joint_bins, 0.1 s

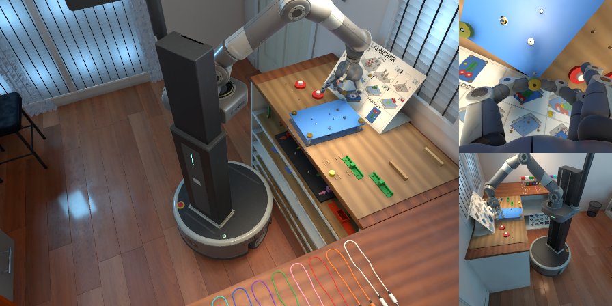R joints 60 41 24 94 -36 58 -133, 493 -398 904, 0 0 -100, 1 100 0, 19, tips 0 -24 157, 30 95 176, 0 19 159, -30 94 176. Torso joints 758. Base. Camera -793 -794 1955, 49 44 -76, 62 -78 -5

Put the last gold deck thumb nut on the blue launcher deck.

128 129 128 128 128 128 128 8 128 128 128 128 128 128 128 128 128 128 128 128 128 128 128 128
